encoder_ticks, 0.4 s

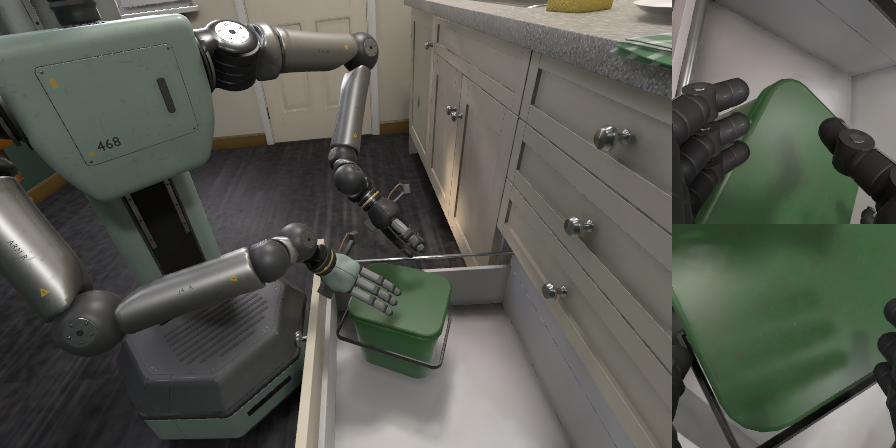R joints 31 0 -70 87 -36 -56 106, 416 249 224, 29 50 -81, 94 3 35, 121, tips 0 -70 145, 23 68 146, 0 68 147, -23 68 146. L joints 56 83 -126 125 44 -45 -147, 429 414 268, 76 16 -62, 60 -54 59, 44, tips 0 32 145, 23 -30 147, 0 -30 147, -23 -30 147. Torso joints 382. Camera 803 -139 810, -63 52 -57, 69 72 -10
2402,2048,1250,3037,1643,1416,3258,121,0,-70,145,23,68,146,0,68,147,-23,68,146,2687,2991,615,3475,2545,1535,372,44,0,32,145,23,-30,147,0,-30,147,-23,-30,147,382

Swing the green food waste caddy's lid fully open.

2411,2050,1202,3001,1719,1447,3221,121,0,-69,145,23,68,146,0,68,147,-23,68,146,2687,2991,615,3475,2545,1535,372,44,0,31,145,23,-29,147,0,-30,147,-23,-30,147,382
